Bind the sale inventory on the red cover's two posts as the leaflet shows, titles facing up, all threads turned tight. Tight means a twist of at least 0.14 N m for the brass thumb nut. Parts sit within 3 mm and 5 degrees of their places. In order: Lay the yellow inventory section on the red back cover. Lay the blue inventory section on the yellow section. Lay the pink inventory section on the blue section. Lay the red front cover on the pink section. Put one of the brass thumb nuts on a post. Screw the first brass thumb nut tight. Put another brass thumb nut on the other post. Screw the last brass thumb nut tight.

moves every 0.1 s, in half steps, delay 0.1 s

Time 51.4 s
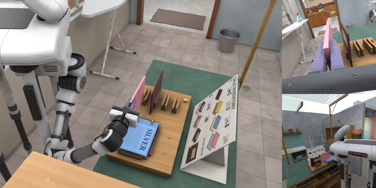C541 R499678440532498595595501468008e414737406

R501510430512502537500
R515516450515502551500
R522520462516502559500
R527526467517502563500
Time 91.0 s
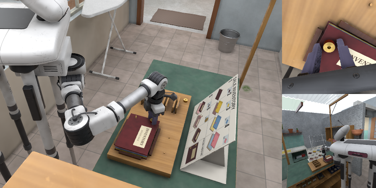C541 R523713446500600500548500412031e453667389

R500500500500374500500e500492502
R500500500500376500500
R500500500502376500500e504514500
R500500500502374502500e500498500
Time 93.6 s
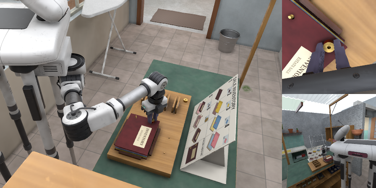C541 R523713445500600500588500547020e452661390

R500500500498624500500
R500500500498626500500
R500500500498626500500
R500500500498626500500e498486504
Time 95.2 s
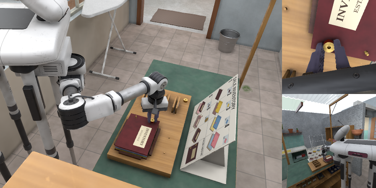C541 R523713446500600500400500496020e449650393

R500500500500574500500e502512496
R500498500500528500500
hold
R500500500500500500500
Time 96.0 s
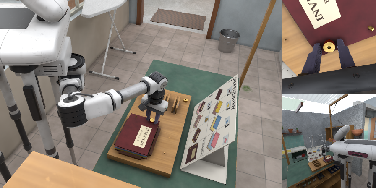C541 R523713445500600500413500549031e449649393

R500500500500400500500
R500500500500376500500e511550487
R500500500502376500500
R500500502502376500500
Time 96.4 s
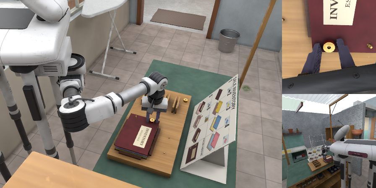C541 R523713445500600500400500495031e450655391

R500500500500374500500
R500500500500374500500
R500500500500374500500
R500500500500376500500
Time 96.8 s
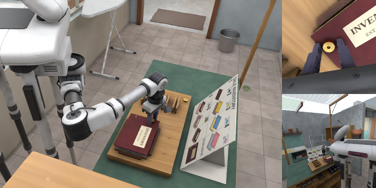C541 R523713445500600500441500419031e452663390

R500500500500376500500
R500500500500376500500e500500500
R500500500502374502500
R500500500502374502500e502506500
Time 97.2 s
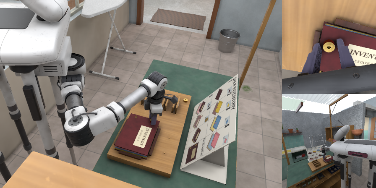C541 R523713445501600500527500404031e453667389

R500502500502374500500e496492500
R500500500500376500500
R500498500500376500500
R500500500502374500500e498496500
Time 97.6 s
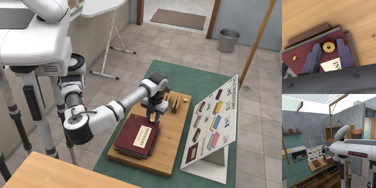C541 R523713445500600500592500461031e453667389

R500502500502374500500
R500500500500376500500
R500500500500376500500e500494502
R500500500502374502500e498486502
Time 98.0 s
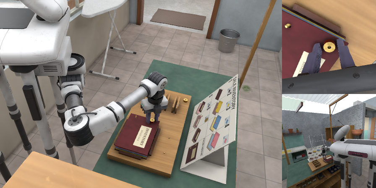C541 R523713446500600500588500548031e453669389

R498498500502374502500
R500500500502376500500e500502500
R502502500500384500485e498490500
R500500500500424500500
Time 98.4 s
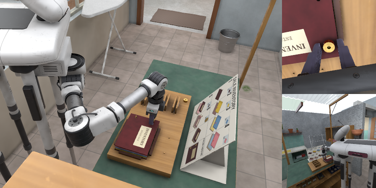C541 R523713446500600501517499598031e453668389

R500500500500470500500
hold
hold
hold
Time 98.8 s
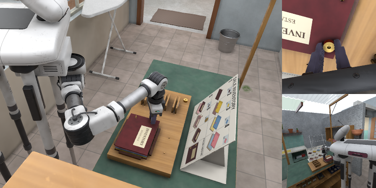C541 R523713445500600500484500599020e453667389

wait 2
R500500500500550500500
R500500500500600500500
R500500500498624500500
R500500500498624500500
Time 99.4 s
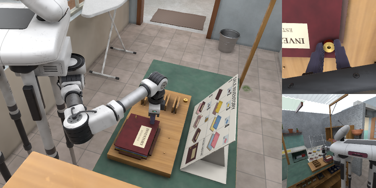C541 R523713445500600500518499598020e452665389

R500500500498624500500
R500500500498624500500e489456507
R500500500498626500500
R500500500498626500500
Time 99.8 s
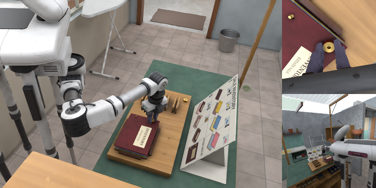C541 R523713446500600500588500548020e451657391

R500500500498626500500e496482504
R500500500498624498500e496494500
R500500500500624498500e498498500
R500500500500626498500e496500498
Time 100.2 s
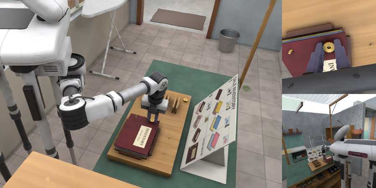C541 R523713446500600500592500461020e450652392

R500500500498626500500e500494502
R500500500498626500500e502504500
R500500500498626500500
R500498500500624500500e500504498
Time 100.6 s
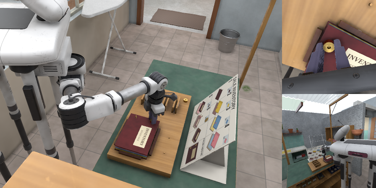C541 R523713446500600500527500404020e450651392

R500498500500624500500e500500500
R500498500498626500500e502502500
R500498500498626500500e500496502
R500498500498624500500e502506498
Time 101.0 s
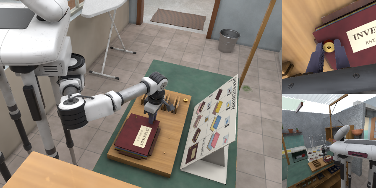C541 R523713446500600500441501419020e449651392

R500498500498626500500e500502498
R500498500498626500500
R500498500500626500500e497480506
R500498500500616500511e498498500
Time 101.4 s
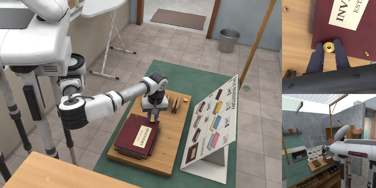C541 R523713445500600500400500496020e449650393

R500498500500576500500
hold
hold
hold
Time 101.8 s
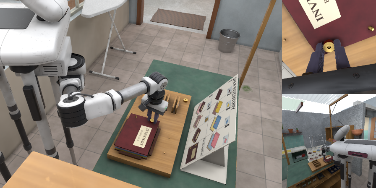C541 R523713445500600500413500550020e449649393

hold
hold
hold
R500500500500450500500
R500500500500400500500
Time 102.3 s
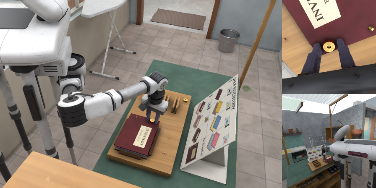C541 R523712445500600500412500547031e449649393

R500502500500378500500e509546487
R500502500500376500500
R500500500502374500500
R500500500502374500500
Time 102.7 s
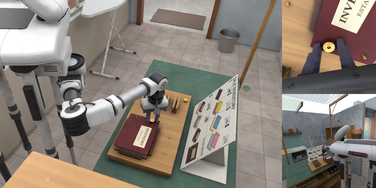C541 R523713445500600500407500463031e451657391

R500500500500376500500
R500500500500376500500
R500500502500374500500
R500500500500374500500
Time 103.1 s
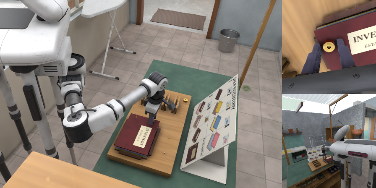C541 R523713445500600500471500404031e452664389

R500500500500374500500e500500500
R500500500502376500500
R500500500502376502500
R500500500500374502500e500494500
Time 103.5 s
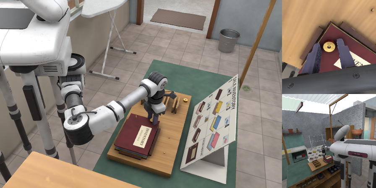C541 R523713446500600500557500418031e453667389

R500500500500374500500
R498498500502376500500e498504498
R500500500502376500500e498498500
R502500500500374500500e498492500
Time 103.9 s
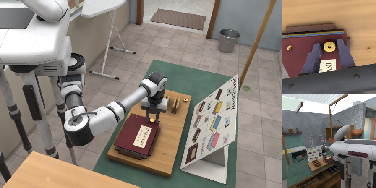C541 R523713446500600500600500493031e453668389

R500500500500374500500
R500500500502376502500e498494500
R500500500502376502500
R500500500500374500500e504510500
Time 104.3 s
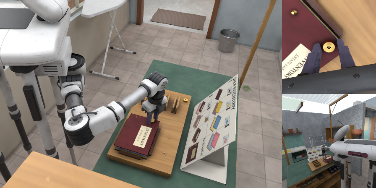C541 R523713445500600500567500574031e453667389

R500502500500374500500e500498500
R500500500500384500481e496486500
R500498500500426500500
R500500500502470500500
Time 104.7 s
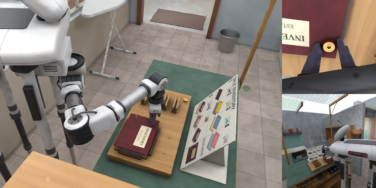C541 R523713446500600500490500599031e453667389

hold
R500500500500500500500
hold
hold
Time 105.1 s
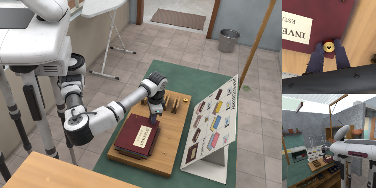C541 R523713445500600500484500599021e453667389

hold
R500500500500548500491
R500500500498598500500
R500500500498620500500
R500500500500620500500
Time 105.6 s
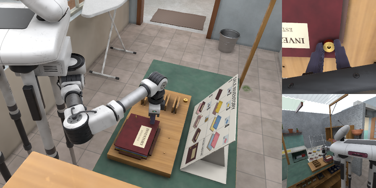C541 R523713445500600500517500599020e452665389

R500500500500622500500e491460507
R500500500498622500500
R500500500498622500500
R500500500498622500500
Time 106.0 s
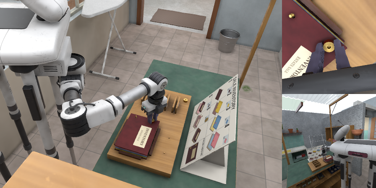C541 R523713446500600500586500551020e451657391

R500500500500622500500e495472509
R500500500498620500500e498492502
R500498500498620500500e500494502
R500498500498622500500e502506498
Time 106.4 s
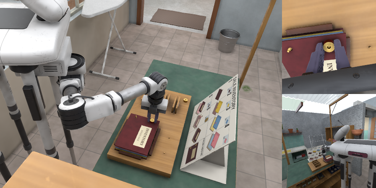C541 R523713446500600500594500467020e450652392

R500498500500622498500
R500498500498622498500e498496500
R500498500498622500500e500494502
R500498500498622500500e502508498
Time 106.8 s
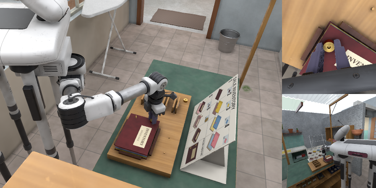C541 R523713445501600500535500406020e449651392

R500498500498622500500e500504498
R500498500498622500500
R500498500498622500500e500496500
R498498500498622500500
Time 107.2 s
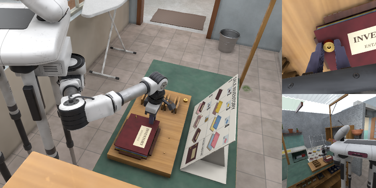C541 R523713445500600500451500413021e449651392

R500500500500622500500e500506498
R500500500498614500500e500504498
R500500500500576500500
hold
